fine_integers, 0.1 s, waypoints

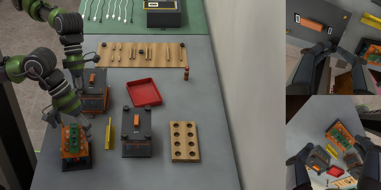R 338 -221 173, 0 0 -100, -94 34 0, 106, tips 0 -62 145, 12 61 146, -12 61 147. L 278 16 122, -2 3 -100, 42 -91 -3, 10, tips 0 15 145, 12 -12 146, -12 -12 146. Base. Camera 685 -898 1004, -14 71 -69, 98 19 0
33809,-22100,17259,-17991,25732,-6,10586,0,-6203,14550,1152,6090,14639,-1151,6097,14698,27769,1644,12197,-30372,-6672,146,1037,0,1528,14501,1152,-1249,14608,-1151,-1188,14611,0,0,0

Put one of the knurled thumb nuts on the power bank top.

33863,-22106,17240,-17950,25728,56,10615,0,-6230,14544,1151,6049,14717,-1151,6135,14691,27804,1624,11993,-30366,-6750,133,2611,0,2244,14518,1152,-2200,14635,-1151,-2128,14649,-2,9,1
